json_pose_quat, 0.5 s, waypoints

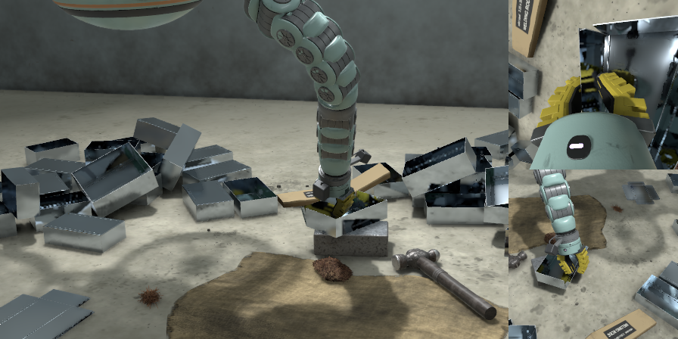R 407 60 71, 6 45 -89, 64 -70 -31, 12. Camera 58 -1688 752, 9 94 -31, 99 -11 -4
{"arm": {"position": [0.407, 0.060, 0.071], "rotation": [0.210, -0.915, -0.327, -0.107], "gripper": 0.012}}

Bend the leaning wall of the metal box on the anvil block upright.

{"arm": {"position": [0.403, 0.060, 0.071], "rotation": [0.299, -0.899, -0.307, -0.087], "gripper": 0.000}}
